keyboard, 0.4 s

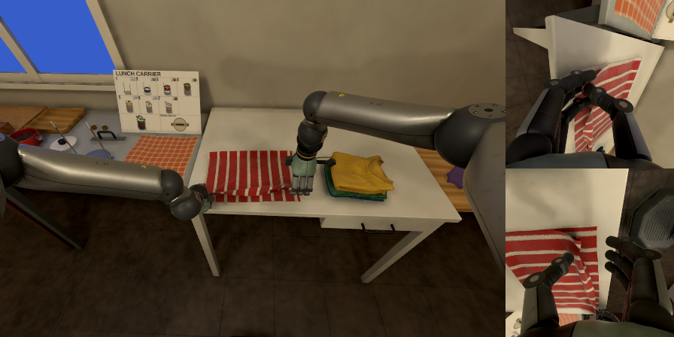R 155 599 485, -2 100 5, 1 5 -100, 48, tips 0 -34 145, 23 32 147, 0 32 147, -23 32 147. L -174 651 470, -3 75 66, -2 -66 75, 0, tips 0 -1 142, 23 0 144, 0 -15 149, -23 2 144. Base. Head 2 47. Camera 1510, 0 73 68, 100 0 0

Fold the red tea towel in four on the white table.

R> d13 r11 s42 i6 e1 x7 thumb 0 3 0 index 0 -1 0 L> f3 s2 z33 thumb 0 23 4 index 0 -16 1 middle 0 -17 1 ring 0 -17 1
